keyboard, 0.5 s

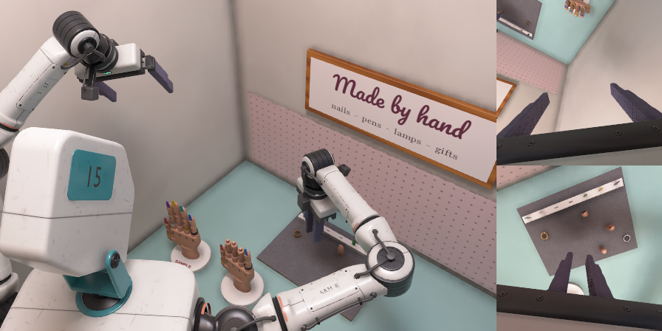R 122 974 768, 0 100 0, 37 0 -93, 28. L -280 551 862, 15 82 55, -99 15 4, 128. Base. Camera 1930, -4 68 73, 100 6 0

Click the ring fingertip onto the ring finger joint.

R> d73 f58 w28 e38
